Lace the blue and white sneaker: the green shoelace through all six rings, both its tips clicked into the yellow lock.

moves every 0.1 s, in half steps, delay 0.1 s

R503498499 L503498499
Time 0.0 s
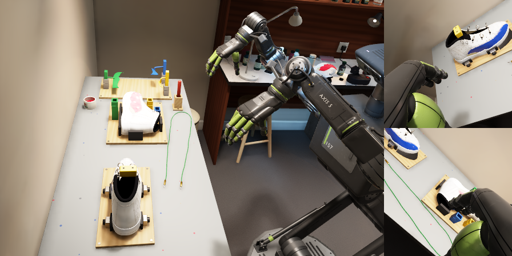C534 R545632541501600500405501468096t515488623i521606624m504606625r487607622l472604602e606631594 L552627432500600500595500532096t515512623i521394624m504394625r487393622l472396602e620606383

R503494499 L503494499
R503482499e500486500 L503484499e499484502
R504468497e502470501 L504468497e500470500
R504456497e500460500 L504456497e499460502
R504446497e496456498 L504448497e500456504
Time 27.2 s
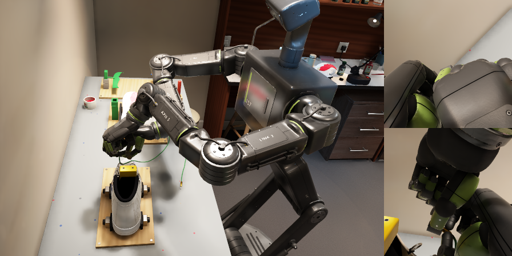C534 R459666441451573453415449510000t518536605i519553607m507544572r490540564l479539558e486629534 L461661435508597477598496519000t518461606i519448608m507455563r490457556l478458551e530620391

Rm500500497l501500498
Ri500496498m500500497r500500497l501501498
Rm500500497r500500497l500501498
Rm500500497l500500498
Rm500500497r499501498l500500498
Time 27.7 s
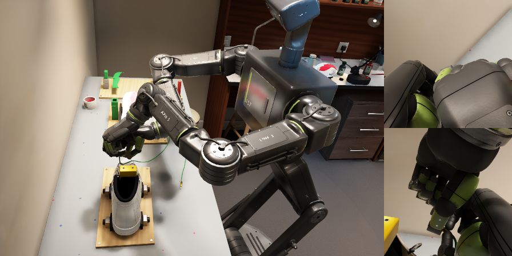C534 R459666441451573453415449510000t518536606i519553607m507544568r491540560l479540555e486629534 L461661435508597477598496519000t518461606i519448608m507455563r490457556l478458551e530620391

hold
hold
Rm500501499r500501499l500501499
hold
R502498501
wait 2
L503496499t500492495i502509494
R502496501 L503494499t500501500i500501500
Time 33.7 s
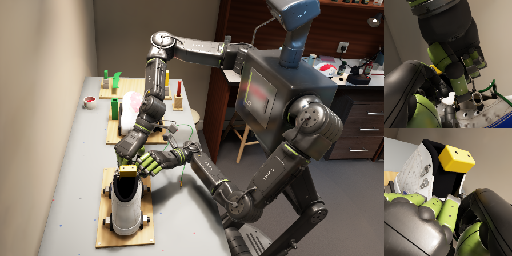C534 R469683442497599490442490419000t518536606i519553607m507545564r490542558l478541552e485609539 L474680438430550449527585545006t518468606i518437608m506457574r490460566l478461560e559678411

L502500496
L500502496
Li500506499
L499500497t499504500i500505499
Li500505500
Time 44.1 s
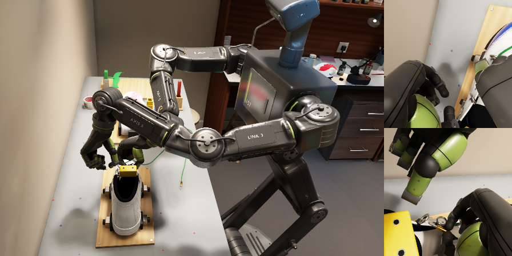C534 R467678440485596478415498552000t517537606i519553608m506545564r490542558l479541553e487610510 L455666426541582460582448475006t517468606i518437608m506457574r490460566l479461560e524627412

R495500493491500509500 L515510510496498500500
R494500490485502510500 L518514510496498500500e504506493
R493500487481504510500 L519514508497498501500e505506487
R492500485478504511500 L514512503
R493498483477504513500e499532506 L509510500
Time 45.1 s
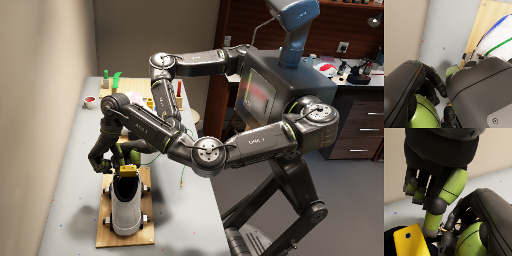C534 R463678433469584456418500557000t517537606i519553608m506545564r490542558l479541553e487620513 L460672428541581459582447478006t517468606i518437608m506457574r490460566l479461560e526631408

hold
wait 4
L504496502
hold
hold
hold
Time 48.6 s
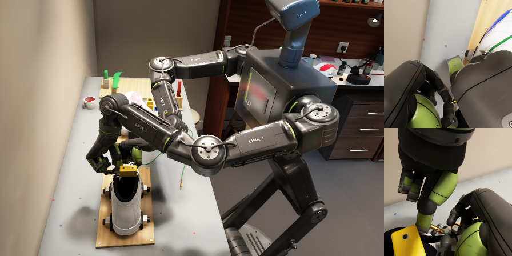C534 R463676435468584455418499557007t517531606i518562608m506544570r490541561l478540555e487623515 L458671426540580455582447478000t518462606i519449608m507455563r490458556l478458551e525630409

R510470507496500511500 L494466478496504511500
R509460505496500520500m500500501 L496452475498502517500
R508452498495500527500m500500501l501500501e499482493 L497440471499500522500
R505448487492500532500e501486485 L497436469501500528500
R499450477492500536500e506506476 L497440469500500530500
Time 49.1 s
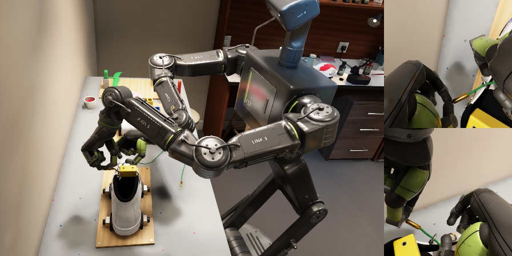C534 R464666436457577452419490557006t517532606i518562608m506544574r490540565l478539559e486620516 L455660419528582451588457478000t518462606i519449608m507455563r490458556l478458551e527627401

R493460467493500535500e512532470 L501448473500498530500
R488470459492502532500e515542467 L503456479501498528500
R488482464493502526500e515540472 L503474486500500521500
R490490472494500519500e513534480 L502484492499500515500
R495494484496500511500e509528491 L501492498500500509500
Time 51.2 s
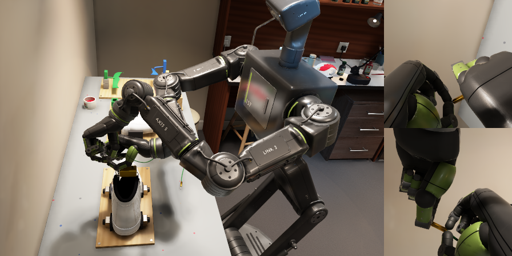C534 R455656418433552447427464558000t517537606i519554608m506544574r490540566l479539559e493633503 L454648412503587451596485478000t518462606i519449608m507455563r490458556l478458551e533628389

Rt500500499i500498499
Rt501503498i501496498m500500498r500500498l500500498
Rm500500497r500500497
Rm500500497l500500497
Rt500504498i500496498m500500497r500500497
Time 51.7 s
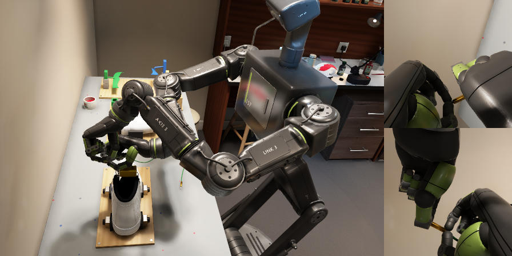C534 R455656418433552447427464558000t518536606i520552607m506544572r490540564l479539558e493633503 L454648411503587451596485478000t518462606i519449608m507455563r490458556l478458551e533628389

Rt500505498m500500497l500500498
Rt500506498i500495497m500500497r499501497l500501498
Ri501495497m500500497l500501498
Rt501507497i502494497m500500497r500501498l500501498
Rt501508496i502493496r500501498l500501498
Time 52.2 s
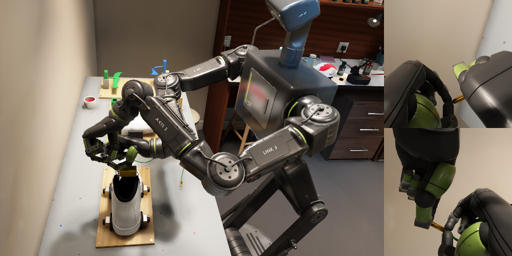C534 R455656418433552447427464558000t518537606i519552608m507544567r490541560l478540554e493633503 L454648411503587451596485478000t518462606i519449608m507455563r490458556l478458551e533628389

Ri501492495m500501498
Rt501509495i499491494r500501498
Lt501492496i502508495
R504494500t501510495i498491494 L501496503t500501500i500501500
R504492502t501509496m500500499l500500499 L502494501t500502500i500498500
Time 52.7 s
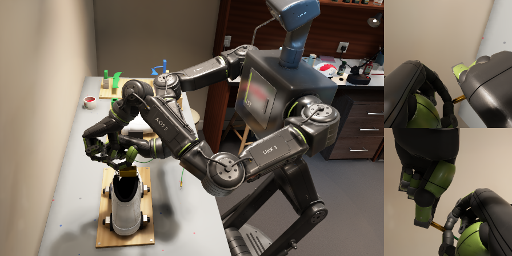C534 R455656418433552447427464558000t517538606i519551608m507545565r490542557l478541553e493633503 L454648412503587451596485478000t518462606i519449608m507455563r490458556l478458551e533628389

R501494503t502507497i502493496 Lt500504500i500496500
Ri501492495m500500498r500501499 L501490498t500509501i499489500m500500502r500501502l500501501
R500496500t501508496l500501499 L498482495m500501506r501503503l501503503
R501490494i497493495 L496472486t500506501i499494500r500502506l500501504
R498482487t500505498i498495497l501500500 L494464478t500500499m500500506r500501504l501501503
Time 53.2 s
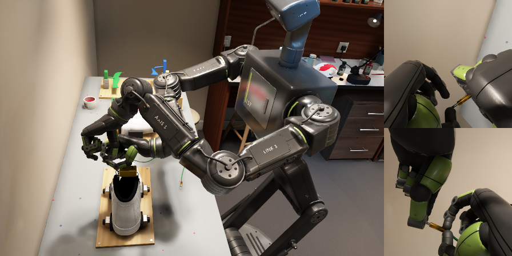C534 R455655418433552447427464558000t517538606i522551608m507545563r490543557l478542551e493633503 L453645410503587451596485478009t518471607i518439608m507455566r490460558l478460553e533627389

R493472476t501504498i499496497m500500502r500499501l501499501 L491460470t500497500m500500505r500500503l501501506
R490462465t501504498m500499504r500499503l501499502e514498471 L488458464t500496499m500501505r500500502
R492462464504498502500i500495497m500499504r500498503l501499503 L486462463r500500502
R497470471511496506500t501505498 L485470469496500498500r500500502
R503478486518494510500 L482484483493502496500r500500502
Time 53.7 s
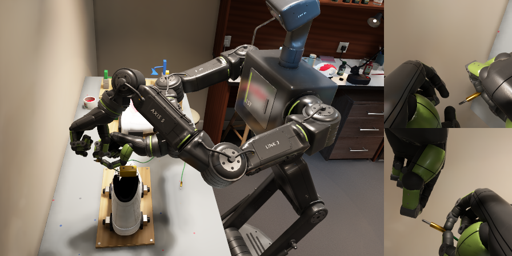C534 R453648410433552448427462557000t517538606i520551608m507544567r490542559l479541554e495631497 L450635401503587451596484479006t518468606i518438608m507457573r490460563l479461559e532620388

R511488501526492514500 L476496498491504495500r500500502
R516494509536488517500t501506497i501494496 L473504508489504494500r500500502
R518498512543486521500t502507497e492500514 L473506512488504493500
R520500513547484523500t502507496i502493495e494522524 L477510513488504493500
R522502514549484522500t502508496i502492495e495528527 L479512514487504491500
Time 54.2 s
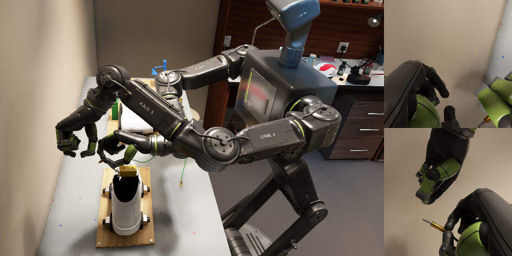C534 R456646410429556458430436532000t517538606i519551608m507544567r490541560l479541554e494628497 L442636400507582443594476477005t518468606i518438608m507457574r490460566l479461559e528615395

R520500513548484524500 L480512516487506491500
R518500512548482524500t501509495i500491494 L483512518487506491500
R518500512548482524500t502510495i502491494m500500499r499501499l500500499 L489512519486506492500
R519502511548484524500t502508496i502492495m500501498r499501498l500500498 L493514521486504492500
R518502510549484522500m500500497e488460514 L497514521489504492500e490486543
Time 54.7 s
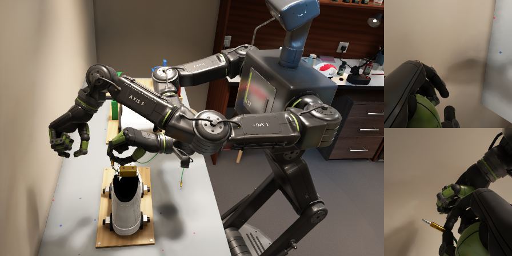C534 R460647414422556472446417486000t517538606i520551608m507544567r490541559l479541554e491627503 L437639404511573433591465477005t518468606i518438608m507457574r490460566l479461559e523611407

R518500510549482522500m500500497r500501498l500501498e488454514 L501512523489506492500e492486536
R514500512549482522500t502509495m500501498r500501498e489454517 L504510523487506491500e495492538
R513502509549484522500t502508496e492456514 L509514525487504491500e497494535
R513502509548484524500m500501499l500500499e492456511 L512514527487504491500e496496528
R511502508548484524500e496454511 L518512526489504492500e496500520
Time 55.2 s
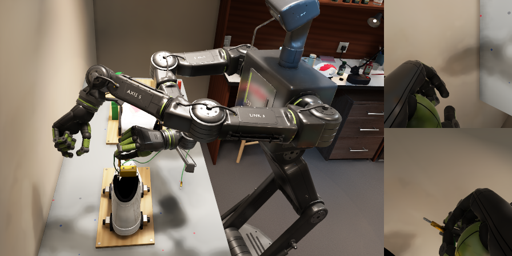C534 R464647417414548484470425441000t517538606i519551608m507545563r490543557l478542552e488616507 L438643410514563424586454478005t518468606i518438608m507457574r490460566l479461559e521609417

R509500509549484522500 L521514528489504492500e500502513
R509504509549484522500e495472522 L526514528487506491500
R507498508548482524500t502509495e494494524 L528510529487506491500
R507502508549482522500e494496524 L531514531487504491500
R503500506548484521500t502511494i502490493e495490522 L533510532489504492500
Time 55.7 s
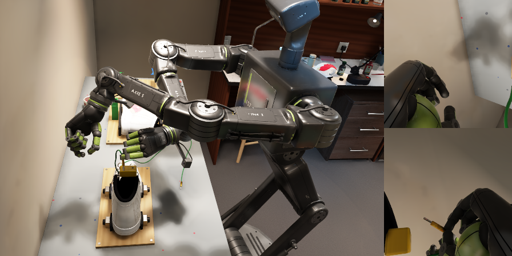C534 R465648419407534488496458410000t517538606i519551608m507545563r490543556l478541551e487607512 L443647418515552416580444480005t518468606i518438608m507457574r490460566l479461559e521610419

R503506506545484522500t502508496i502492495r500501499e496490520 L536516531490504490500
R504500505540486519500e498486517 L534510525489504492500
R502498505534488516500 L531508523492502493500
R501498503526492512500e500490504 L525506516494500494500
R502498501514496508500 L517500511
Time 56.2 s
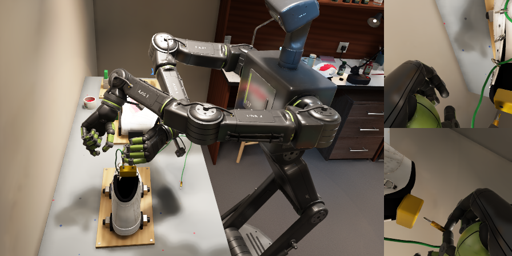C534 R465648421403521486513495401000t517538606i519551608m507545563r490543556l478541551e487603516 L451650425516543411575436483005t518468606i518438608m507457574r490460566l479461559e521613419

R502500501507498504500e499506502 L509500505498502499500
Re499506502
hold
hold
hold
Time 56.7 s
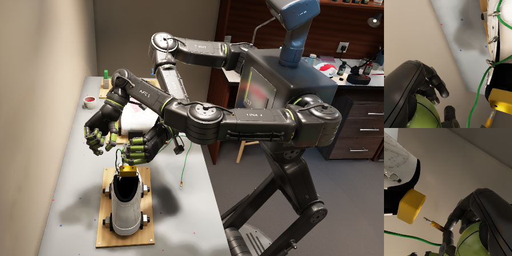C534 R465648421403520486515500401000t517538606i519551608m507545563r490543556l478541551e486603517 L453651426516541410575436483005t518468606i518438608m507457574r490460566l479461559e521613419

hold
R503502499504498500500t502510495i502491494
R504506497509498500500t503514491i503487490
R504508497511500501500t503515491i503486490
R504510497508500502500
R503510499504500500500
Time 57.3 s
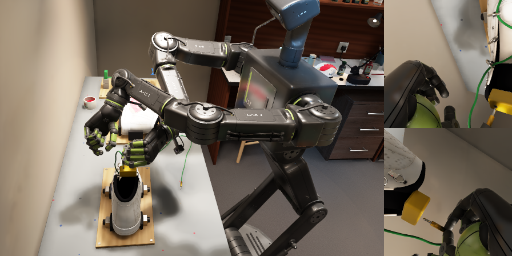C534 R465650421403520486515506401000t517538606i519551608m507545563r490543556l478541551e487602516 L453651426516541410575435483005t518468606i518438608m507457574r490460566l479461559e521613419

R502510501
R504508502
R504508502t503518488i504483487e497520505
Rt504521486i505480484e496528507
Rt504523483i505478481
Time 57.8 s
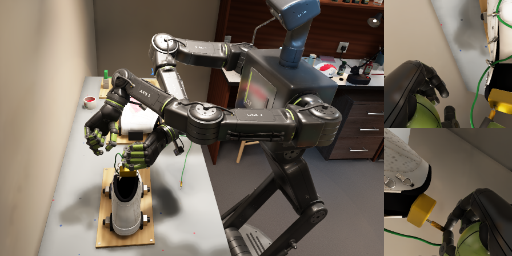C534 R465652421403520486515507401000t517539606i519551608m507545563r490543556l478541551e486604515 L453651426516541410575436483005t518468606i518438608m507457574r490460566l479461559e521613419

Rt505526480i506476478
Rt506528478i507475476
Rt506528477
Ri507474475
Rt506528476i507473474
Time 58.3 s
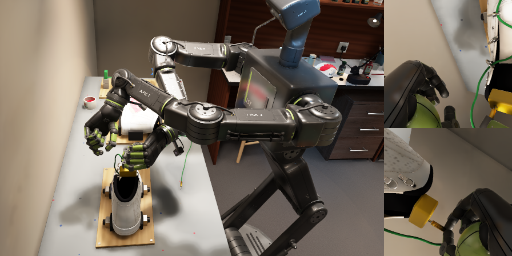C534 R465652421403520486515507401000t517539606i519551608m507545563r490543556l478541551e486606516 L453651426516541410575436483005t518468606i518438608m507457574r490460566l479461559e521613419

R504506500t506529475
R504512500i507473473
R504516500
R504520502
R504522502
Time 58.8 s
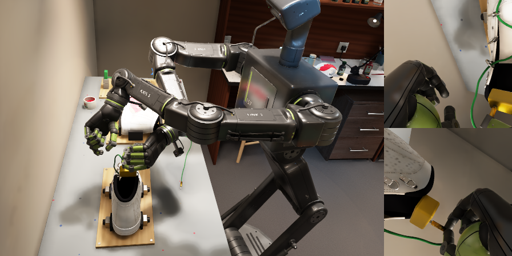C534 R465653421403520486515507401000t516540606i519552608m507545563r490543556l478541551e486607516 L453650426516541410575436484005t518468606i518438608m507457574r490460566l479461559e521613419

R502526501
R503522499
hold
R503518499
hold
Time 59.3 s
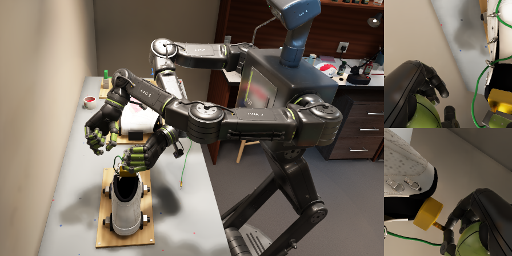C534 R465654421403519486515507401000t516540606i519552608m507545563r490543556l478541551e486608516 L453650426516541410575436484005t518468606i518438608m507457574r490460566l479461559e521613419

hold
R503512499
R503504499
R503498499
R504492500
R504492500t506527477i507473475
Rt505525480i506475478
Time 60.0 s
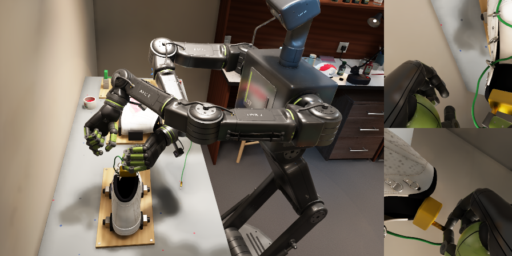C534 R465654421403521486516508402000t517541606i519552608m507545563r490543556l478541551e486607516 L452651426516541410575435483005t518468606i518438608m507457574r490460566l479461559e521613419

Rt505522482i506477480m500500501r500500501
Rt504520485i505479483m500499501r500499501l501500501
R504498500t504518488i505481486m500499502r500499502
Rt503515490i504483488m500499502r500499502l501499502
Rt503512492i503486491m500500503r500499502
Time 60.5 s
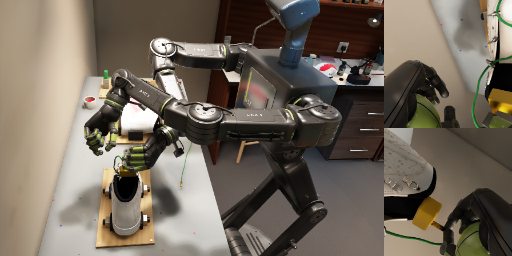C534 R466654421403520486515507401000t516540607i519552608m507544564r490543557l478541552e486607516 L453651426516541410575435483005t518468606i518438608m507457574r490460566l479461559e521613419

R502496501m500500503r500499502l500499502
R502498501i503486490
Rt503514491r500500501
Ri503485489
Rt503515490
Rt503516490i503484488
Rt503513491i503487490m500500501r500500501l501500501
Rt502504496i501497495m500499504r500499503l501499502
Rt501495500i499508499m500500502r500499505l500499504
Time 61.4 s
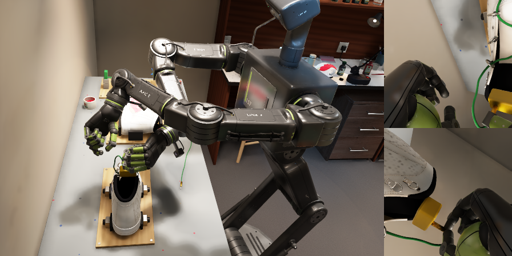C534 R466654421403520486515507401000t517539607i519552609m507544567r490542560l478540554e486607516 L453651426516541410575436483005t518468606i518438608m507457574r490460566l479461559e521613419

Rt501491502i499511500m500500502r500499505l500499504
Rt500490502i498511500m500500502r500499503l500500503
Rt500494500i499506500m499500505r500500502
Rt500499499i500501500
R503498499m500500502
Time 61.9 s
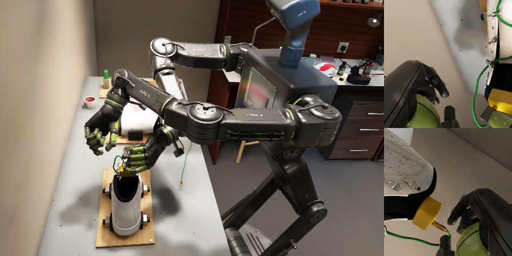C534 R466654421403520486515507401009t518530607i518564607m507543572r490540566l478539559e486607516 L453651426516541410575436483005t518468606i518438608m507457574r490460566l479461559e521613419

R504496500
R507494499
R512490500
R520488502
R529486505 L504498500
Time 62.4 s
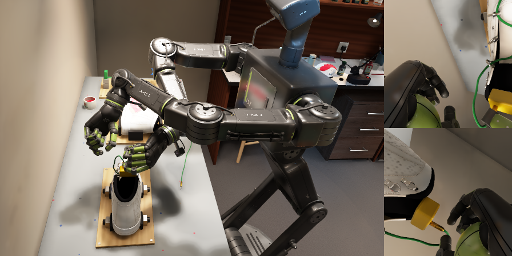C534 R467653421403520486515507401008t518531607i518563608m507543574r490540566l479539559e486607516 L453651426516541410575435483005t518468606i518438608m507457574r490460566l479461559e521613419

R536484508 L505496503
R536486513496504495500 L507494504504496502500
R532494517491512491500e499506497 L511494506508494507500
R530504521486518483500e502516488 L512494507510494510500
R528510520479524480500 L512496507516490513500
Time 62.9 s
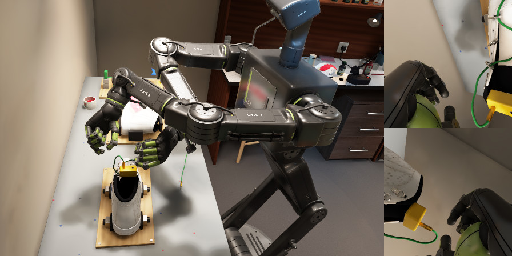C534 R475650424403524489512504401008t518531607i518563608m507543574r490540566l479539559e486607515 L454650427517544412576438483005t518468606i518438608m507457574r490460566l479461559e521612418

R529516522473532474500 L514498508520486518500e505488471
R532528529470538468500 L516504509522486519500
R540530535466542466500e509566484 L518500512524484522500e509490462
R542536539465544465500e512568486 L522504514528482524500
R544546545462546461500e517580493 L525508513529482522500
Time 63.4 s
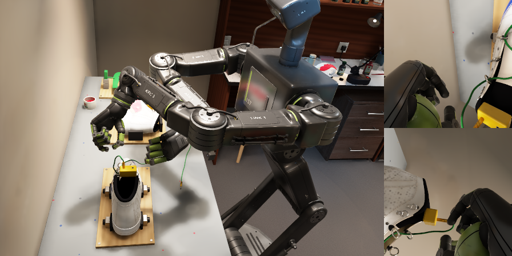C534 R483657432413549509478479405008t518531607i518563608m507543574r490540566l479539559e487620512 L457651430518563424587455483005t518468606i518438608m507457574r490460566l479461559e523610409

R547552548462548461500e521584500 L524510515529482522500
R541548543468540467500 L520510513523484520500
R529534530477528476500 L517508511517488514500
R523526521482520483500e494474490 L513504509514490512500
R521524520485520485500e479420475 L511506508512492511500
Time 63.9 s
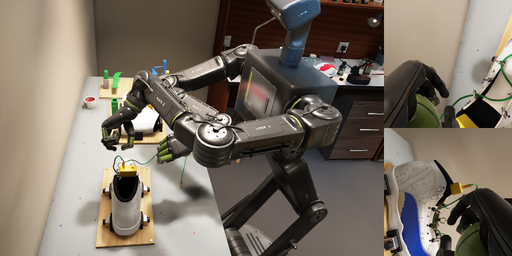C534 R495671443439578518437467430008t518531607i518563608m507543574r490540566l479539559e492640512 L462655434514581443596476488005t518468606i518438608m507457574r490460566l479461559e526615399

R517524523485520485500e486430479 L511506506510492510500
R527536530477528476500e494462490 L516508509516490513500
R538552543466540466500e497494505 L520514513523486520500
R539560549464544462500e499530527 L524516515527482522500
R536560547464544462500e503560549 L523516512527482522500
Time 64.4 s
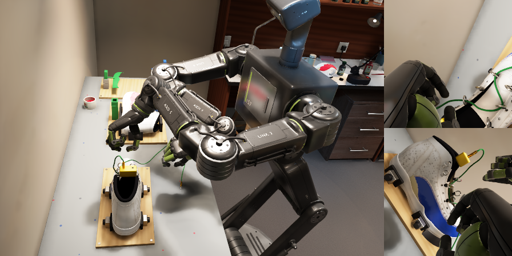C534 R503681451461591512416470455008t518531607i518563608m507543574r490540566l479539559e490628509 L465658437507590458599490496005t518468606i518438608m507457574r490460566l479461559e529620393

R533554541467540464500e508568557 L518516512523484520500
R527548533472536469500 L515514510520486518500
R523546529477528476500 L514514508516490516500
R521544525480522482500 L512516507514492512500
R518538521486514488500 L512514507510494507500
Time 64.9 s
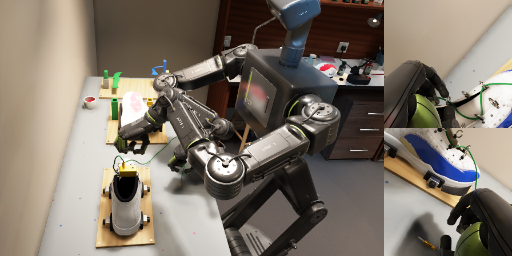C534 R512697461492599493401491495008t518531607i518563608m507543574r490540566l479539559e492644523 L469663441494597478599508509005t518468606i518438608m507457574r490460566l479461559e534629387

R515530515494508494500 L509510505
R511520508 L505506503502498501500
R504510505501500498500 L504502502
hold
R502498501500500500500
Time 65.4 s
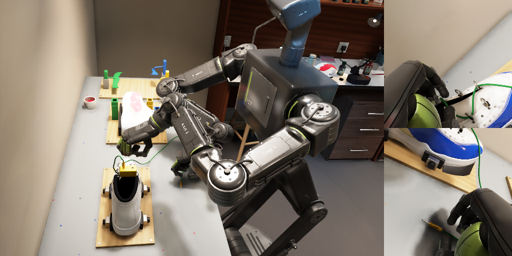C534 R516704464497599487400498503008t518531607i518563608m507543574r490540566l479539559e495650528 L471666442491598483598511513005t518468606i518438608m507457574r490460566l479461559e536632386

hold
hold
hold
Re507514508
Re525542525
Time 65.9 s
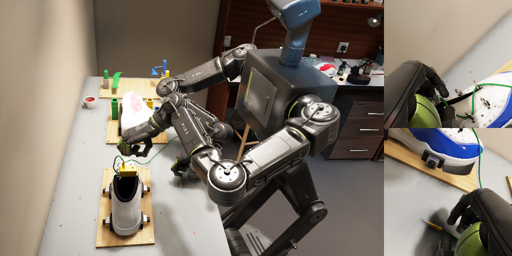C534 R516704464497599487400498503008t518531607i518563608m507543574r490540566l479539559e495650528 L471666442491598483599511513005t518468606i518438608m507457574r490460566l479461559e536632386

Re540560535
Re547564535
Re550560529
R500498500e554558527
R500498500e557554524
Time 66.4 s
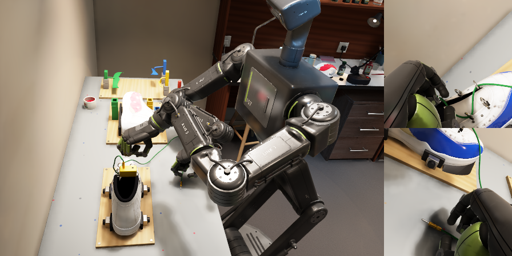C534 R516704464498599487400498502008t518531607i518563608m507543574r490540566l479539559e505665536 L471666442491598483599511513005t518468606i518438608m507457574r490460566l479461559e536632386

Re562552520
Re567550516
R502500501e568546512
Re572542510
R502498501e577538505
